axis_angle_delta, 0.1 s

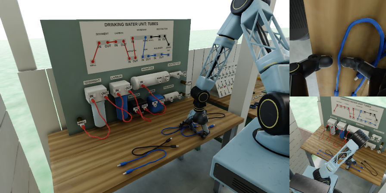R 459 -166 4, -1 -8 -100, 99 -15 1, 16, tips 0 -23 156, 30 121 160, 0 17 156, -30 119 162. Base. Camera 8 627 636, 71 -58 -39, -64 -76 -3

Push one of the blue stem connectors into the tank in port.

position: -0.1 0.0 1.6; rotation: -0.41 0.91 0.10 0.1; gripper: 1.8; thumb: 0.0 -0.3 0.2; index: 0.0 0.4 -0.3; middle: 0.0 0.7 0.4; ring: 0.0 0.6 -0.5
base: 0.0 0.0 0.0
